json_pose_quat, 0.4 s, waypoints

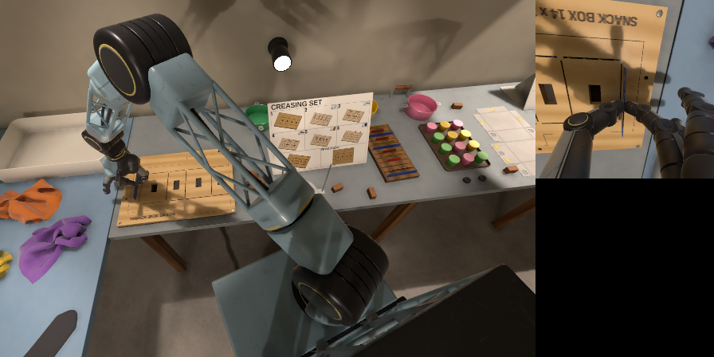R 725 413 71, 7 8 -99, 29 95 9, 0, tips 0 -12 176, 30 95 176, 0 8 176, -30 95 176. Base. Head -25 56. Camera 4 174 923, 50 -24 -83, -42 -91 0
{"arm": {"position": [0.725, 0.413, 0.071], "rotation": [0.029, 0.149, 0.987, 0.044], "gripper": 0.000, "thumb": [0.000, -0.012, 0.176], "index": [0.030, 0.095, 0.176], "middle": [0.000, 0.008, 0.176], "ring": [-0.030, 0.095, 0.176]}, "base": [0.000, 0.000, 0.000], "head": [-0.437, 0.983]}

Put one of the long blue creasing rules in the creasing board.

{"arm": {"position": [0.726, 0.412, 0.069], "rotation": [0.029, 0.149, 0.987, 0.045], "thumb": [0.000, -0.003, 0.171], "index": [0.030, 0.096, 0.176], "middle": [0.000, -0.007, 0.169], "ring": [-0.030, 0.096, 0.176]}}
